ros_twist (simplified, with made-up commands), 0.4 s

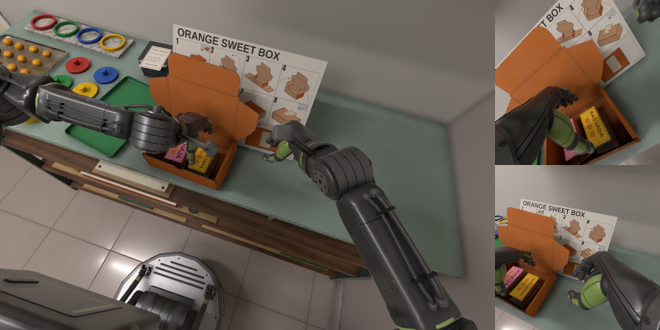R 476 -249 1057, 3 51 -86, 100 -2 2, 28, tips 15 25 124, 21 68 126, 4 68 125, -12 68 122, -28 71 109. L 482 -64 972, 2 -1 -100, -100 6 -2, 89, tips 15 5 124, 21 -99 125, 4 -99 125, -13 -100 122, -27 -98 105. Base. Camera 184 -249 1510, 46 7 -89, 28 -96 6

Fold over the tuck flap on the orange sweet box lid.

right_twist: {linear: {x: -0.001, y: -0.001, z: 0.000}, angular: {x: 0.00, y: 0.00, z: 0.00}}
right_gripper: {position: 0.026}
right_thumb: {thumb_x: 0.001, thumb_y: 0.002, thumb_z: -0.001}
right_index: {index_x: 0.000, index_y: -0.001, index_z: -0.001}
right_middle: {middle_x: 0.000, middle_y: -0.002, middle_z: 0.000}
right_ring: {ring_x: 0.000, ring_y: 0.000, ring_z: 0.000}
right_little: {little_x: 0.000, little_y: 0.000, little_z: 0.000}
left_twist: {linear: {x: 0.001, y: 0.000, z: 0.011}, angular: {x: 0.00, y: 0.00, z: 0.00}}
left_gripper: {position: 0.090}
left_thumb: {thumb_x: 0.000, thumb_y: 0.000, thumb_z: 0.000}
left_index: {index_x: 0.000, index_y: 0.000, index_z: 0.000}
left_middle: {middle_x: 0.000, middle_y: 0.000, middle_z: 0.000}
left_ring: {ring_x: 0.000, ring_y: 0.000, ring_z: 0.000}
left_little: {little_x: 0.000, little_y: 0.000, little_z: 0.000}
cmd_vel: {linear: {x: 0.000, y: 0.000}, angular: {z: 0.000}}
